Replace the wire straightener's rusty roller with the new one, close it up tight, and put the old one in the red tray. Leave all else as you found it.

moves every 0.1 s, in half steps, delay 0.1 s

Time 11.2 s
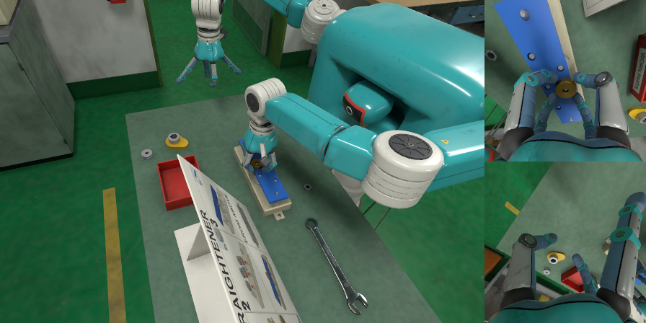C548 R483620440500600500536500407037t500475623i594500611m500525623r406500610e502562510 L518642374501600500419501441038t500526622i525500622m500475622r475500622e566580321

L500498500499612502500
L502498501499610502500t500501500i501500500m500499500
L502498501502610501500i501500500
L502498501502610501500
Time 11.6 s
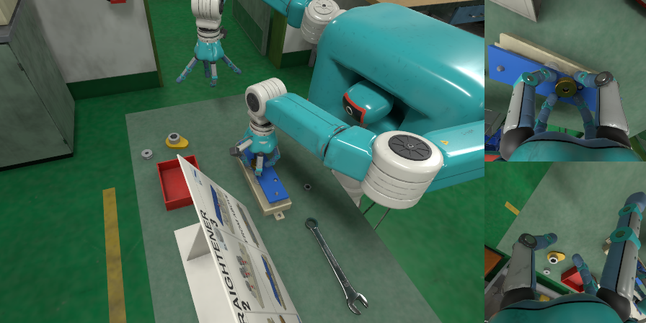C548 R483620440499600500536500407037t500475623i594500611m500525623r406500610e502562510 L518642374500600500402500520040t500527623i527500623m500473623r473500623e566580321

L500496500499612502500
L502496501499612502500
L502498501500610500500
L500498500500610500500
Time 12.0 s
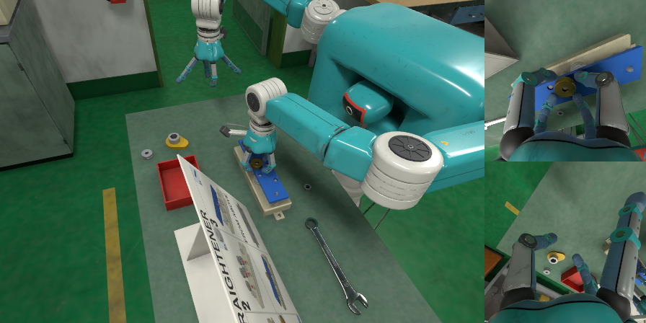C548 R483620440499600500536500407037t500475623i594500611m500525623r406500610e502562510 L518642374500600500450500586041t500527623i527500623m500473623r473500623e566580321

L502498501502610501500
L502496501502612501500
L502496501500612500500
L500496500499612502500
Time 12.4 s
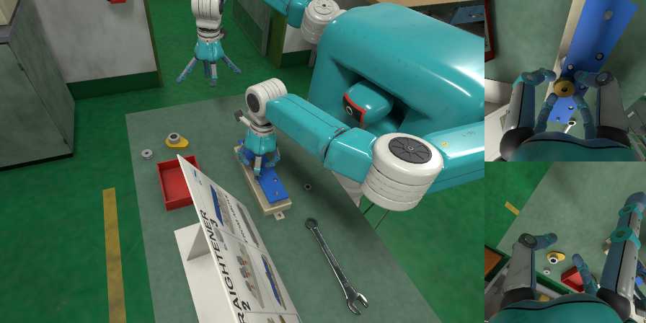C548 R483620440499600500536500407037t500475623i594500611m500525623r406500610e502562510 L518642374500600500521500598041t500527623i527500623m500473623r473500623e566580321

L500498500499610502500
L502498501500610500500
L502498501500610500500
L502498501500612500500
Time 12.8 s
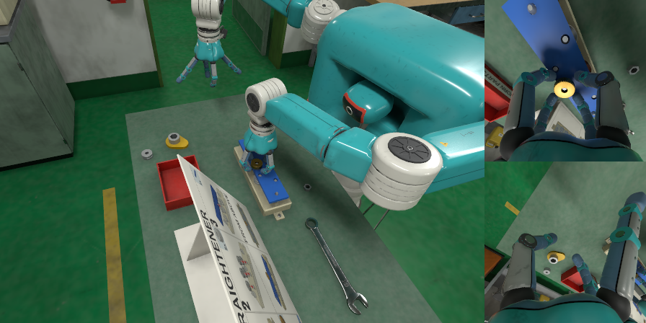C548 R483620440500600500536500407037t500475623i594500611m500525623r406500610e502562510 L518642374500600500591500541041t500527623i527500623m500473623r473500623e566581321

L502498501500610500500
L502496501502610501500
L500496500502600501500t500496500i495500500m500505500r505500500
L500498500499558502500
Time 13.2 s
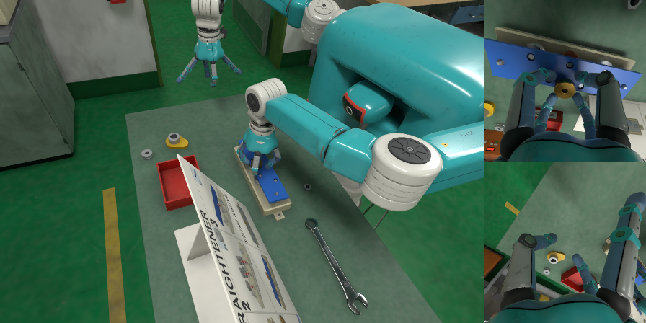C548 R483620440499600500536500407037t500475623i594500611m500525623r406500610e502562510 L518642374500600501593500463040t500527623i527500623m500474623r474500623e566581320

L502498501t500496500m500505500r505500500
L502496501500502500500t500496500i495500500m500505500r505500500
Lt500496500i496500500m500504500
L502498501500500500500t500497499i495500498m500505498r506500498
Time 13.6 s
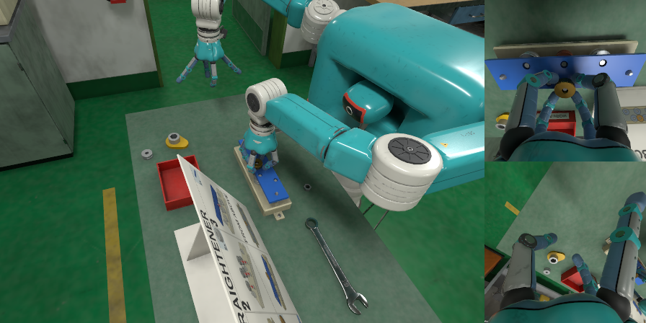C548 R483620440500600500536500407037t500475623i594500611m500525623r406500610e502562510 L518642374500600500589500455029t500521623i521500623m500478624r479500624e566581321

L502498501t500490495i483500492m500518491r518500491
L502498501500490500500t500487493i480500489m500522488r522500488
L502496501500450500500t500487493i480500489m500522488r522500487
L502496501500410500500t500485492i477500486m500525486r525500485
L502496501500392500500t500484491i474500484m500527483r527500483
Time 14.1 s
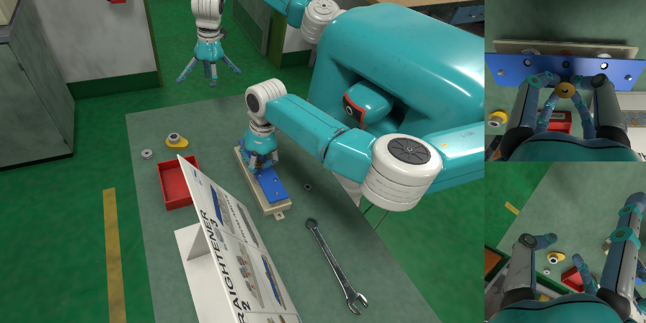C548 R483620440500600500536500407037t500475623i594500611m500525623r406500610e502562510 L518642374500600500598500479025t500519622i519500622m500480622r481500622e566581321

L502496501500388500500t500482490i473500483m500529482r529500482
L503494499501390498500i472500482m500530481r530500481
L503494499501390498500t500481489i471500481m500530480r531500480
L503496499498388499500t500480488i470500480m500531479r531500479e500506500
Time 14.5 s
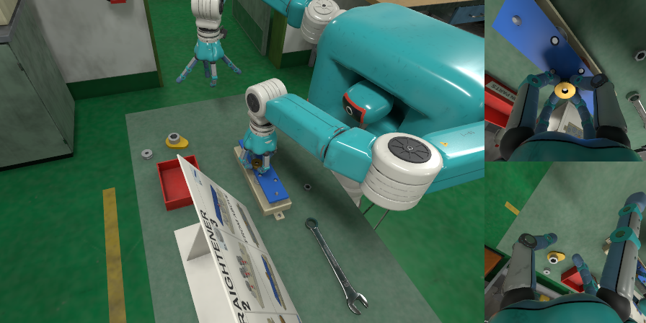C548 R483620440500600500536500407037t500475623i594500611m500525623r406500610e502562510 L518642374500600500581500558024t500519621i519500622m500481622r481500622e566580321

L503494499498388499500
L503494499500390500500
L503494499500390500500
L503494499500390500500
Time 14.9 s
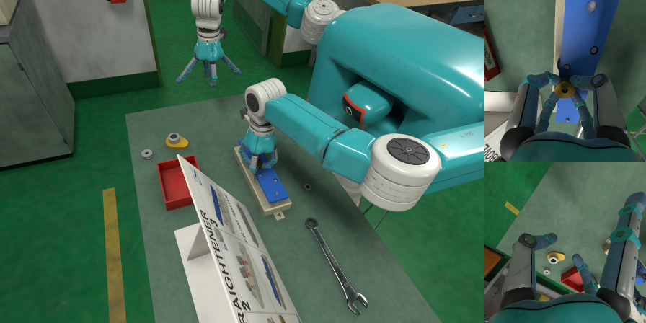C548 R483620440500600500536500407037t500475623i594500611m500525623r406500610e502563510 L518642374500600500511500599024t500518621i519500622m500481622r481500622e566581321

L503494499500388500500
L503494499501388498500
L503494499499388497500
L503494499498388499500
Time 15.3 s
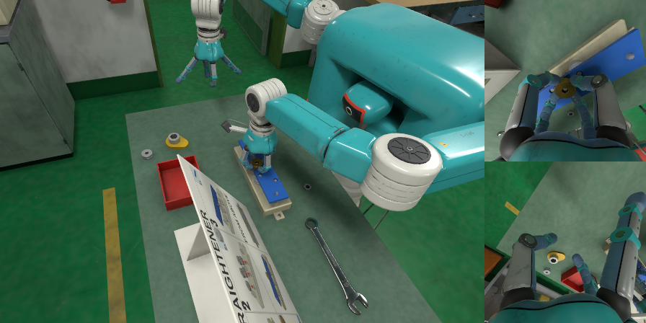C548 R483620440500600500536500407037t500475623i594500611m500525623r406500610e502563510 L518642374500600500434500575024t500519621i519500622m500481622r481500622e566581321

L504494500500388500500
L504494500500388500500
L504494500501390498500
L504494500501390498500
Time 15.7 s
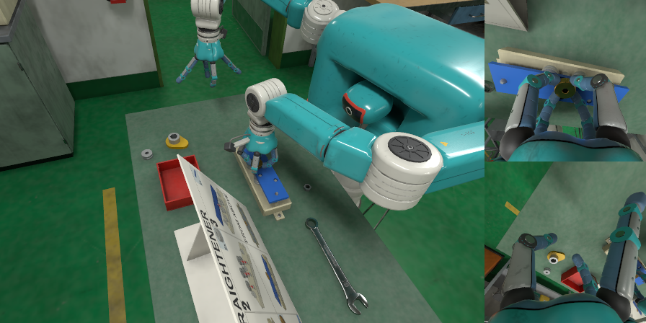C548 R482620440500600500536500407037t500475623i594500611m500525623r406500610e502563510 L518642374500600500400500501024t500519621i519500622m500481622r481500622e566580321

L504494500500388500500
L504494500498390499500
L504494500499390497500
L504494500501388498500
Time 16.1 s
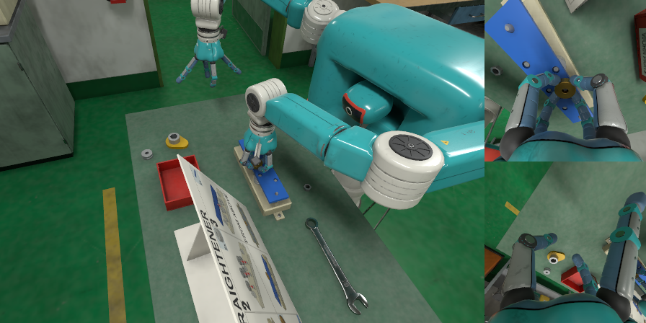C548 R482620440500600500536500407037t500475623i594500611m500525623r406500610e502563510 L518642374500600500433500426024t500519621i519500622m500481622r481500622e566579321

L504494500500390500500
L503494502498388499500
L503494502498400499500t500486493i478500488m500523488r523500487
L503494502500440500500t500496498i493500497m500507497r507500497
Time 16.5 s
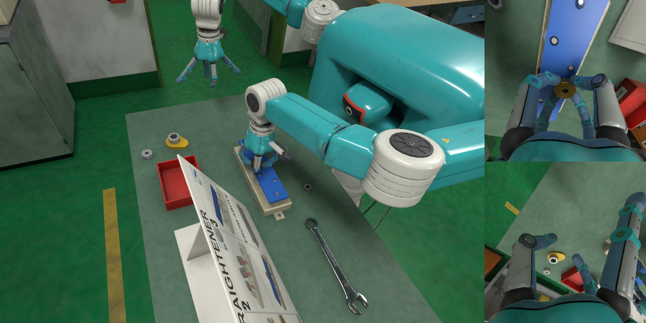C548 R483620440500600500536500407037t500475623i594500611m500525623r406500610e502563510 L518642374500600499509499400024t500518621i519500622m500481622r481500622e566578321

L503496502502478501500t500501500i501500500m500499500r499500500
L502496501t500502500i502500500m500498500r498500500
L502496501500512500500t500503500i503500500m500497500r498500500
L502496501500554500500t500503500i503500500m500497500r498500500
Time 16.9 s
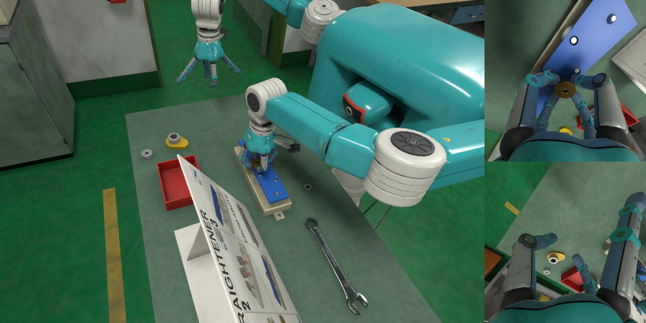C548 R483620440499600500536500407037t500475623i594500611m500525623r406500610e502563510 L518641374500600500526500403030t500521622i521500622m500478623r478500623e566578321

L502498501500592500500
L503498499500608500500i503500500m500498500r497500500
L502498501500612500500t500502501i503500501m500498500r497500500
L502496501499612502500t500502501m500498500r497500500
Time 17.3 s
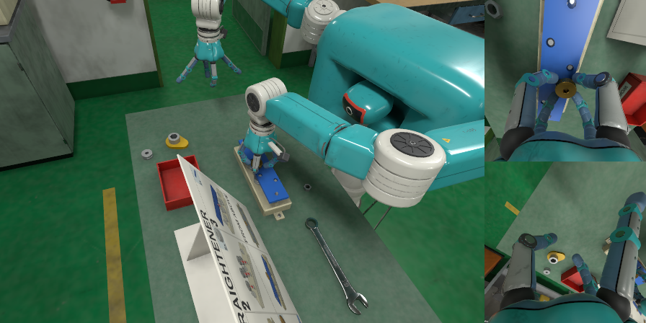C548 R483620440500600500536500407037t500475623i594500611m500525623r406500610e502563510 L518641374500600500460500409035t500524622i524500622m500476623r476500623e566579321

L502496501499610502500t500503501i502500501m500498500
L500498500500610500500i502500500
L500498500500610500500r499500500
L502498501502610501500
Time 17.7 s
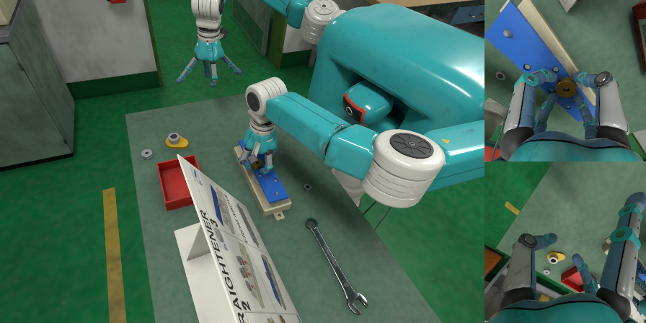C548 R483620440499600500536500407037t500475623i594500611m500525623r406500610e502563510 L518641374501600500405501469039t500526623i526500623m500474623r473500623e566579321

L502498501501612503500
L500496500499610502500
L500496500500610500500
L502498501500612500500
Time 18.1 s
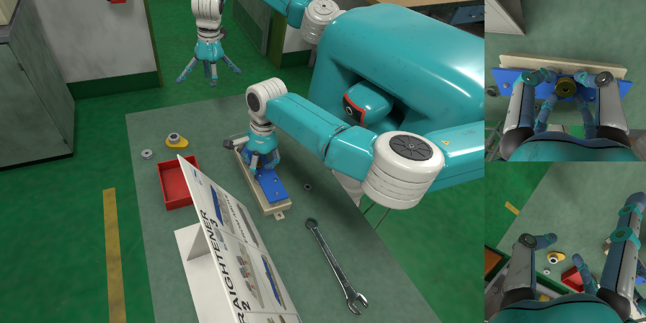C548 R483620440499600500536500407037t500475623i594500611m500525623r406500610e502563510 L518641374500600500413500550040t500527623i527500623m500473623r473500623e566580321

L502498501502610501500
L502498501502610501500
L502498501499610502500
L502496501499612502500
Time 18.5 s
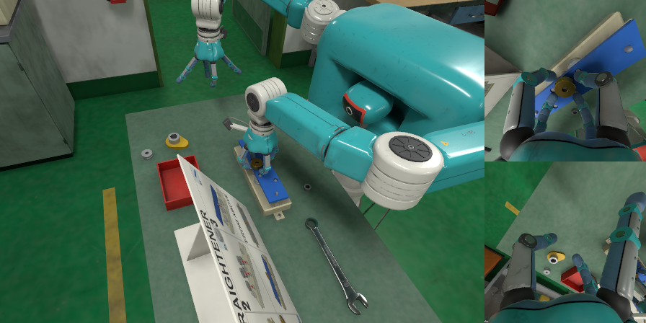C548 R483620440499600500536500407037t500475623i594500611m500525623r406500610e502563510 L518641374500600500479500598040t500527623i527500623m500473623r473500623e566580321

L502496501500610500500
L500498500500610500500
L500498500500610500500
L502498501500610500500
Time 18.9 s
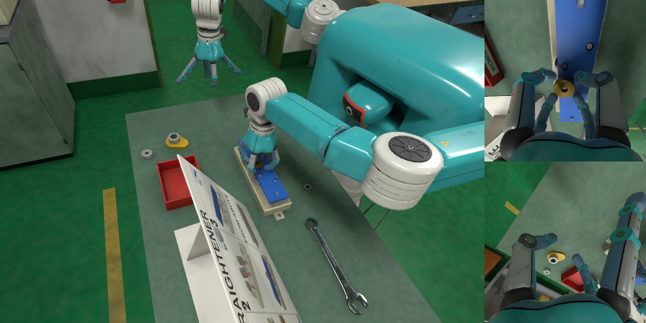C548 R483620440499600500536500407037t500475623i594500611m500525623r406500610e502563510 L518641374500600500558500581040t500527623i527500623m500473623r473500623e566580321

L502496501500612500500
L502496501502610501500
L502498501502610501500
L502498501499610502500
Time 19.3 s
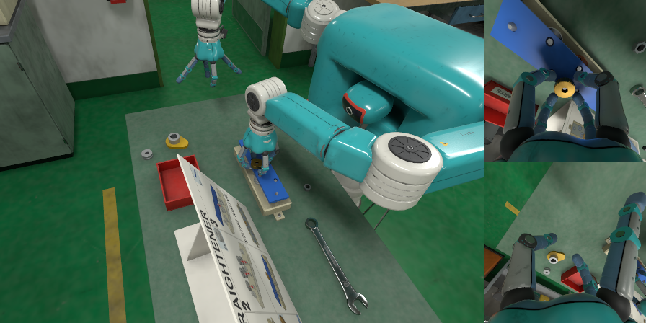C548 R483620440500600500536500407037t500475623i594500611m500525623r406500610e502563510 L518641374500600500599500511040t500527623i527500623m500473623r473500623e566581320

L502498501499600502500t500495500i496500500m500504500r505500500
L500496500500560500500
Lt500495500i496500500m500504500
L502498501t500496500i495500500m500504500r505500500
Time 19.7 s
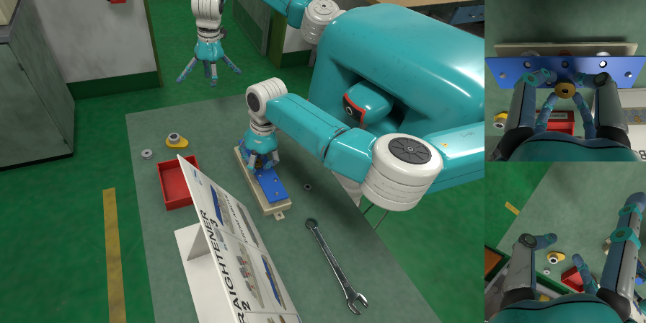C548 R483620440499600500536500407037t500475623i594500611m500525623r406500610e502563510 L518641374500600500589500455033t500522623i524500623m500476623r477500623e566581321

Lt500497500m500504500r504500500
Lt500499500i499500500m500501500r501500500
Lt500491496i487500494m500513494r514500494
L502498501500490500500t500485492i480500489m500521489r521500488
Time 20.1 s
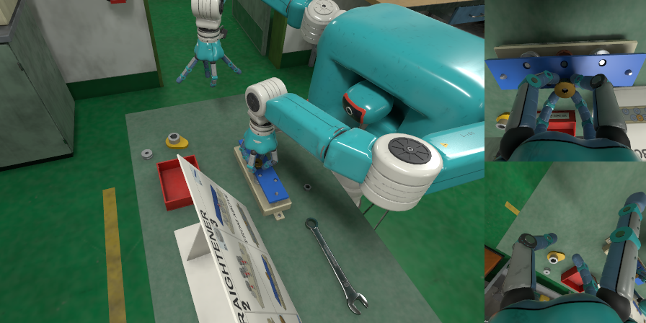C548 R483620440499600500536500407037t500475623i594500611m500525623r406500610e502563510 L518641374500600500589500455028t500520623i521500623m500478623r479500623e566581321

L502496501500450500500t500487493i483500491m500519490r519500490
L502496501500410500500t500489495i485500493m500517492r517500492
L502496501500392500500r517500492
L502496501500388500500t500489494i484500492m500518491r517500491
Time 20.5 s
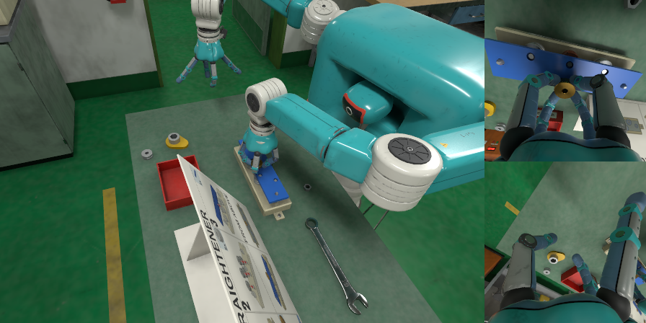C548 R483620440500600500536500407037t500475623i594500611m500525623r406500610e502563510 L518642374500600500600500499025t500518622i519500622m500480622r481500622e566580321

L502496501500390500500
L503496499500388500500e501506498
L501496498501388498500
L501496498501390498500t500487494i482500491m500520490r519500490
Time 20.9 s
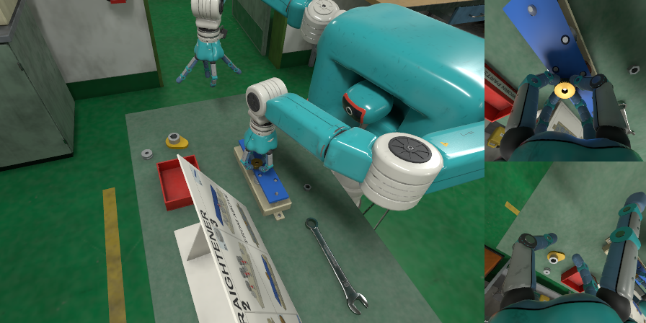C548 R482620440499600500536500407037t500475623i594500611m500525623r406500610e502562510 L518641374500600500567500574025t500518622i519500622m500480622r481500622e566581320

L503496499498390499500t500485492i479500488m500522488r522500488
L503496499498388499500t500482490i476500486m500525485r525500485
L503496499498390499500i475500485m500526485r526500485
L503494499500390500500
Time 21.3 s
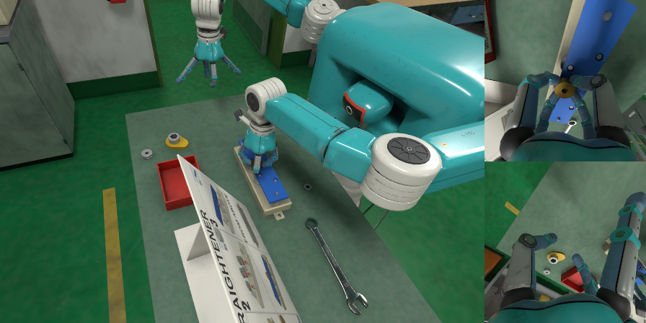C548 R483620440500600500536500407037t500475623i594500611m500525623r406500610e502562510 L518642374500600500490500600024t500518622i519500622m500481622r481500622e566581321

L503494499500388500500m500525485r525500485
L503496499500390500500
L503494499499388497500
L504494500499388497500i476500486m500524486
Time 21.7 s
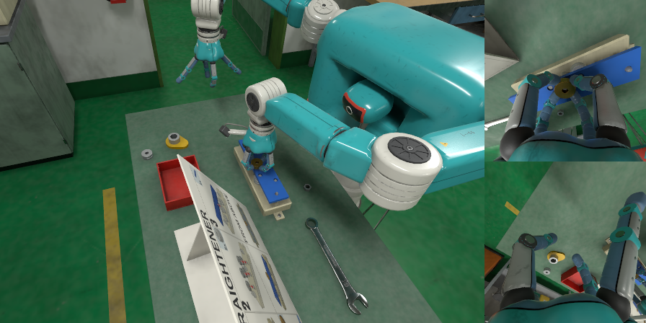C548 R483620440500600500536500407037t500475623i594500611m500525623r406500610e502562510 L518641374500600500426500568024t500518622i519500622m500481622r481500622e566580321

L504496500500390500500
L504494500500390500500
L504494500498390499500
L504496500498390499500
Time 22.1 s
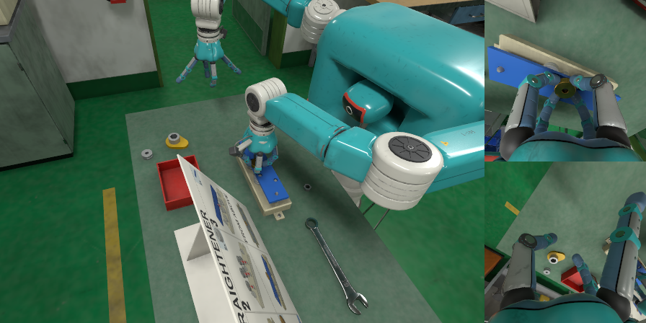C548 R483620440500600500536500407037t500475623i594500611m500525623r406500610e502562510 L518641374500600500400500490024t500518622i519500622m500481622r481500622e566580321

L504496500501388498500
L504494500501388498500
L504494500500390500500
L503496502500390500500
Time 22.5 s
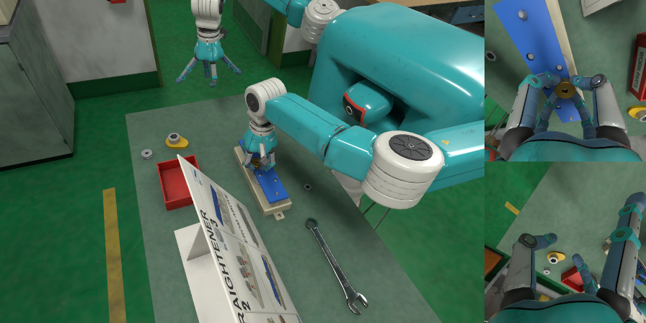C548 R482620440500600500536500407037t500475623i594500611m500525623r406500610e502562510 L518641374500600500449500414024t500518622i519500622m500481622r481500622e566579321

L503494502501388498500
L503494502499400497500t500488494i483500492m500518491r518500491
L503496502498440499500t500496499i495500498m500506498r506500498
L503496502500478500500t500501500i501500500m500499500r499500500
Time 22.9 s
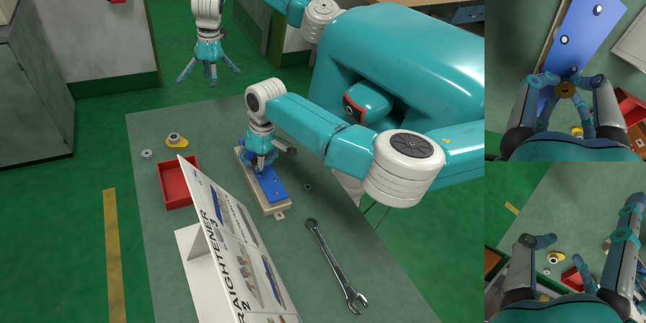C548 R483620440500600500536500407037t500475623i594500611m500525623r406500610e502562510 L518641374501600500523500403025t500518622i519500622m500480622r481500622e566578321

Lt500502500i502500500m500498500r498500500
L502496501500512500500t500503500i503500500m500497500r498500500
L502496501500554500500t500504500i504500500m500496500r496500500
L502496501502592501500t500505500i505500500m500495500r495500500
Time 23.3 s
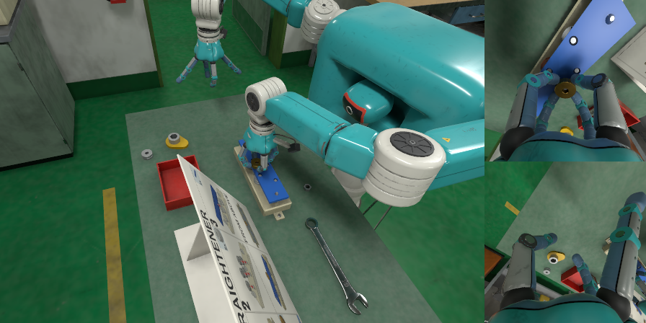C548 R483620440500600500536500407037t500475623i594500611m500525623r406500610e502562510 L518641374500600500518500402031t500521623i521500622m500477622r478500623e566578321

L502498501502608501500t500504500i504500501m500497500
L500498500499610502500t500503500i503500501
L500498500499612502500i502500501m500499501
L502498501499612502500
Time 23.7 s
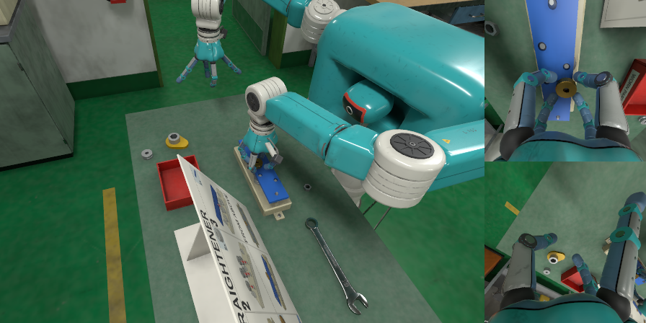C548 R483620440500600500536500407037t500475623i594500611m500525623r406500610e502562510 L518641374500600500442500419039t500526623i526500623m500474622r473500623e566579321

L502498501500610500500i501500500
L502498501500610500500
L500496500502612501500
L500496500502610501500
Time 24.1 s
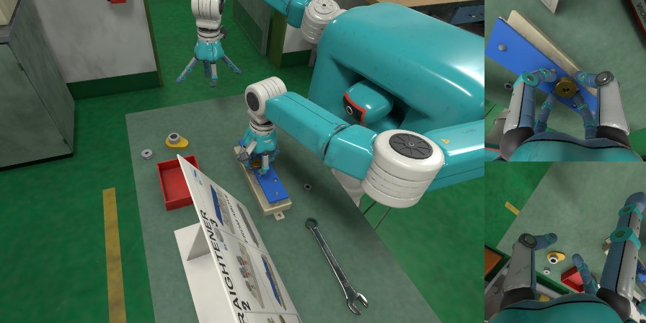C548 R483620440500600500536500407037t500475623i594500611m500525623r406500610e502562510 L518641374501600500401501489040t500527623i527500623m500473623r473500623e566579321

L503498499499610502500
L502498501499612502500
L502498501500612500500
L502498501502610501500
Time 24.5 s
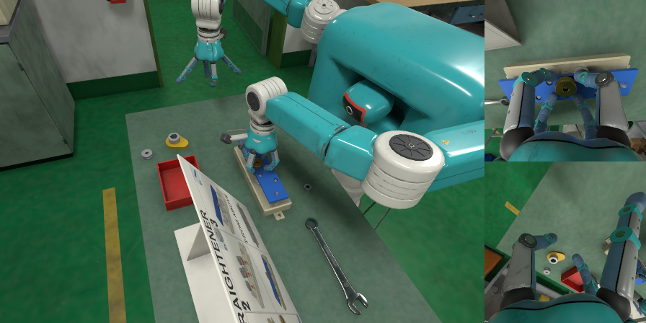C548 R483620440499600500536500407037t500475623i594500611m500525623r406500610e502562510 L518641374500600500426500567040t500527623i527500623m500473623r473500623e566580321

L502498501502610501500
L500496500500610500500
L502496501500610500500
L502496501499610502500
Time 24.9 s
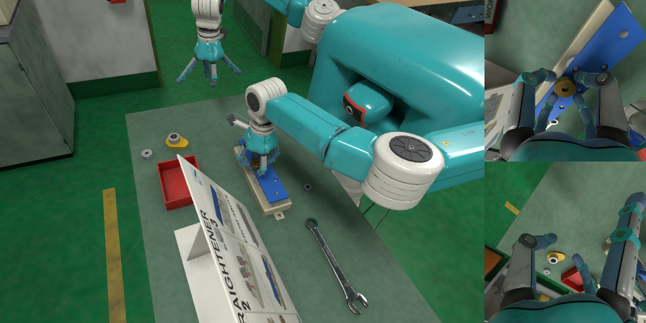C548 R483620440500600500536500407037t500475623i594500611m500525623r406500610e502562510 L518641374501600500499500600040t500527623i527500623m500473623r473500623e566580321

L502498501501612503500
L500498500500610500500
L500498500500610500500
L502496501500610500500
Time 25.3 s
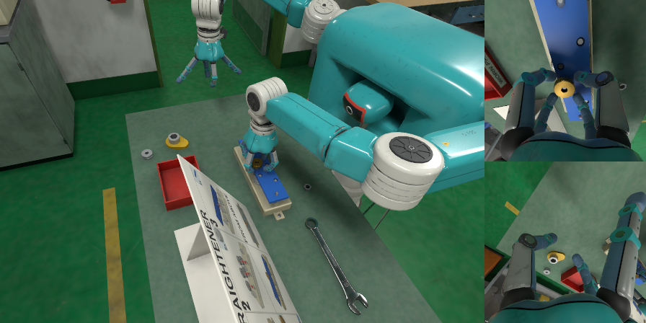C548 R483620440499600500536500407037t500475623i594500611m500525623r406500610e502562510 L518641374500600500574500567040t500527623i527500623m500473623r473500623e566580321

L502496501500612500500
L502498501500612500500
L502498501501610503500
L502498501501600503500t500496501i495500500m500505500r505500500
